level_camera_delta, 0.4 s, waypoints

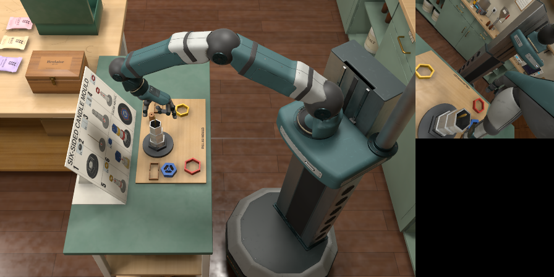R -148 1215 941, -4 99 -11, 100 3 -5, 60, tips 15 -4 124, 15 100 125, 6 44 74. Base. Camera 1418, 1 82 57, 100 -2 0

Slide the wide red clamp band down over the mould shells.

R507500490482464523487t500510500i500489501m500500498 B500500500
